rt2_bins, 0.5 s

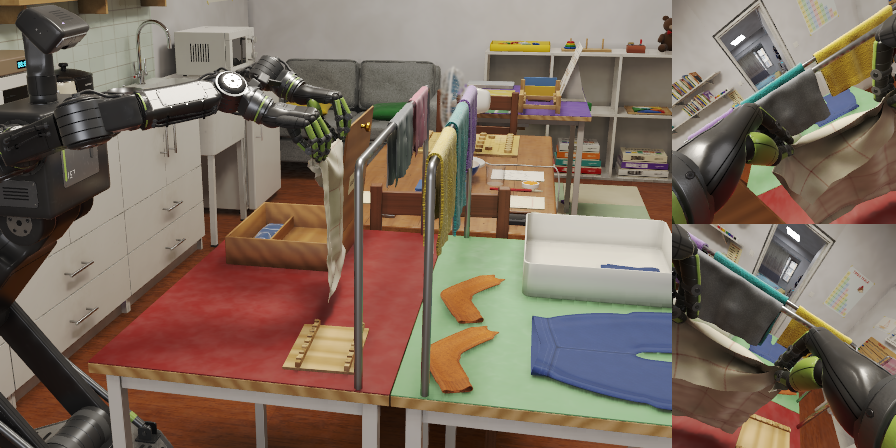R 703 -96 1149, 42 15 -89, 90 0 43, 0, tips 15 38 125, 21 53 126, 5 53 126, -13 48 122, -27 49 109. L 705 71 1155, 43 -14 -89, -90 0 -43, 0, tips 15 -39 125, 22 -53 126, 3 -52 125, -13 -47 122, -27 -49 109. Base. Camera 1110 -1726 1527, -21 93 -30, 98 22 -1

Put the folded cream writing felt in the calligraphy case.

0 127 136 103 128 131 127 255 128 128 128 128 128 128 128 128 128 128 128 128 128 128 128 126 137 103 127 131 128 255 128 128 128 128 128 128 128 128 128 128 128 128 128 128 128 128 128 128
